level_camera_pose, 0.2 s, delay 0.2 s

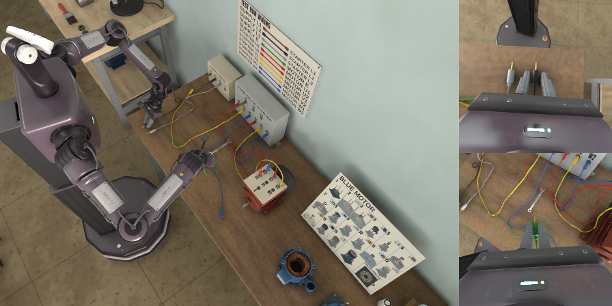R -102 1315 717, 15 83 54, 96 0 -28, 11. L -430 1504 1015, -42 86 -29, -57 0 82, 23. Base. Camera 1520, 0 87 49, 100 0 0
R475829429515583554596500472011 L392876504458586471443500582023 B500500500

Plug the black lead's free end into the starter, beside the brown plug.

R475829429515583554596500472000 L393876504458586471443500582000
